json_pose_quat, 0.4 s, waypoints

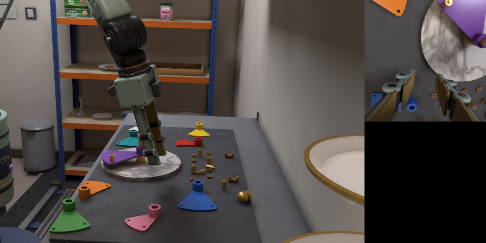R 749 -337 886, 23 11 -97, 20 97 15, 45. Base. Camera 853 -1413 1293, -3 96 -28, 100 4 3
{"arm": {"position": [0.749, -0.337, 0.886], "rotation": [0.112, 0.109, 0.986, 0.066], "gripper": 0.045}, "base": [0.000, 0.000, 0.000]}

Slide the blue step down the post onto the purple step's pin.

{"arm": {"position": [0.822, -0.369, 0.880], "rotation": [0.202, -0.102, 0.972, 0.057], "gripper": 0.048}}
